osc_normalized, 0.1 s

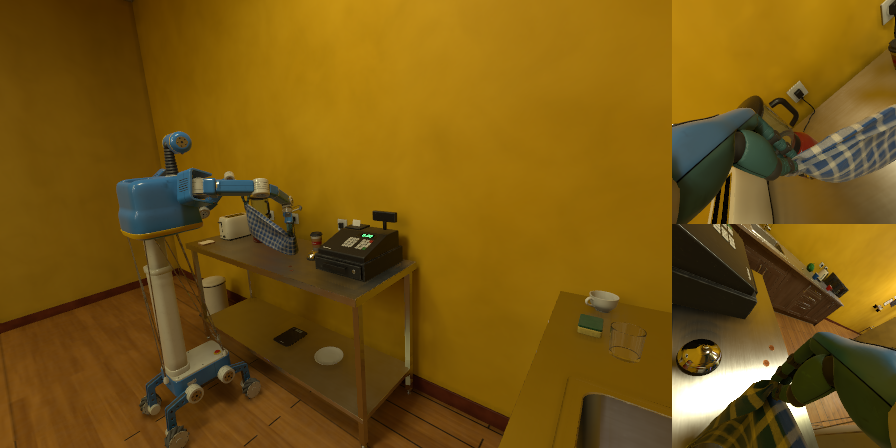R 579 -358 163, 0 0 -100, -71 -70 0, 1, tips 10 34 125, 22 48 125, 5 53 126. L 586 123 333, -1 0 -100, -100 -5 1, 0, tips 14 -36 125, 21 -50 126, 2 -51 126. Base. Camera -688 -1903 656, 72 65 -22, 66 -75 -6

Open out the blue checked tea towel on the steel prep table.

[0.000, 0.000, 0.000, 0.000, 0.000, 0.000, 1.00, 0.000, 0.000, 0.000, 0.000, 0.000, 0.000, 0.000, 0.000, 0.000, 0.000, 0.000, 0.000, 0.000, 0.000, 0.000, 1.00, 0.000, 0.000, 0.000, 0.000, 0.000, 0.000, 0.000, 0.000, 0.000, 0.000, 0.000, 0.000]
